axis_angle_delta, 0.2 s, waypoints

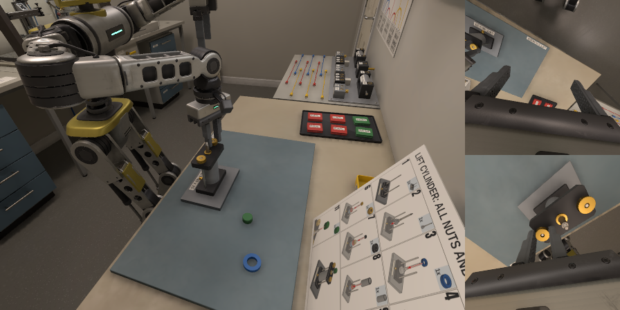R 443 -278 152, 0 0 -100, -64 -77 0, 24. L 403 -26 359, 0 0 -100, 0 100 0, 110. Base. Camera 553 -843 526, -8 80 -60, 100 7 -5

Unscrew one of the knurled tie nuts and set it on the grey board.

right position: 0.0 0.0 0.0; rotation: 0.00 0.00 1.00 28.6; gripper: 0.0
left position: 0.0 0.0 0.0
base: 0.0 0.0 0.0
